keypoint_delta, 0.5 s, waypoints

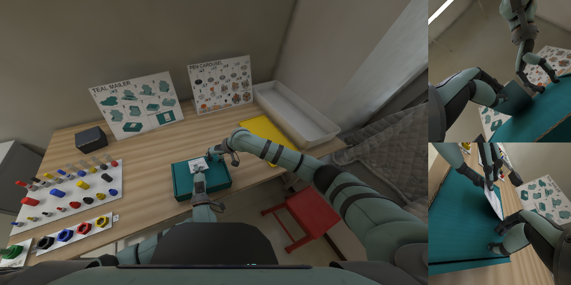R 4 576 352, -1 100 0, -95 -1 32, 26, tips 13 20 104, 18 58 105, 3 58 105. L -61 533 283, -16 50 85, 9 87 -49, 0, tips 13 -34 104, 18 -42 105, 3 -41 103. Base. Head 0 49. Camera 665, 0 78 62, 100 0 0

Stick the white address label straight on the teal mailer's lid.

R499505500507499498498500501t501501500i500503501m500503502 L501505486509500502510500502t502486494i499509496m501504497 B500500500
